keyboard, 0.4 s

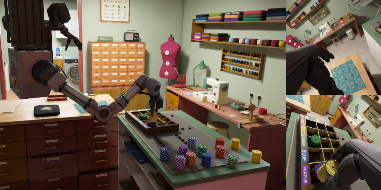R 80 503 1574, -1 100 0, 29 1 96, 37, tips 14 21 124, 23 73 126, 5 72 125, -12 42 56, -28 40 51. L -533 167 2093, 0 100 0, -82 0 -57, 96, tips 15 12 123, 26 -105 124, 5 -106 125, -16 -106 122, -40 -102 103. Base. Camera 1545, 1 24 97, 100 -3 0

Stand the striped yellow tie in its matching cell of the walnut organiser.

R> a10 w93 e3 x15
